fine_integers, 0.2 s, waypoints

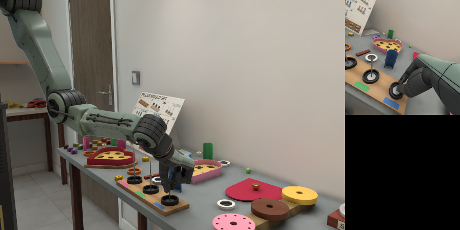R 208 -520 869, 11 25 -96, 96 -29 4, 0, tips 19 44 149, 22 63 151, 8 53 86, -13 49 76. Base. Camera -575 -1049 1262, 82 55 -17, 55 -83 -1
20776,-52024,86857,-23971,-17860,-3630,0,1919,4374,14906,2214,6334,15067,819,5263,8560,-1336,4865,7589,0,0,0

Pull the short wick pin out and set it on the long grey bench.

22419,-53059,89383,-24137,-17842,-3548,0,1942,4685,14822,2212,6072,15003,818,5260,8542,-1338,4863,7551,-1,1,-1
